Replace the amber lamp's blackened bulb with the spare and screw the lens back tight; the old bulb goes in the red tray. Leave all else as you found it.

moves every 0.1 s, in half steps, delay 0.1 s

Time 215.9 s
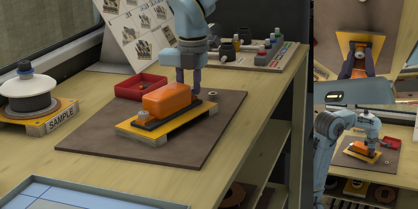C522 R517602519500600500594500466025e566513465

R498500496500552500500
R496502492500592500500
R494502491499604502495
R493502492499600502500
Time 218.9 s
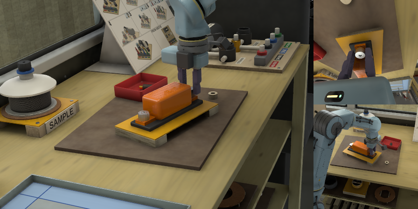C522 R518602518500600500582500443026e566513464

R498500503500476500492
R496500495500544500500
R496500492500590500500
R494500491499602502500
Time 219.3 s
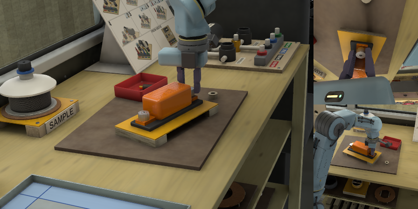C522 R517602519500600500590500457023e566513465

R494500491499602502500
R493500492500584500494
R495500496500554500510
R501500498500488500504
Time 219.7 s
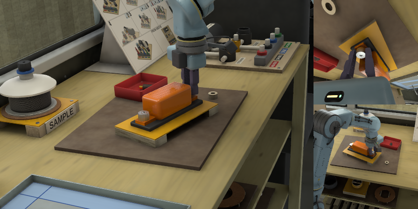C522 R516602517500600500541500409023e563513462

R506500502500428500500
R510500507500400500500
R508500509500396500500
R504500511502408501500
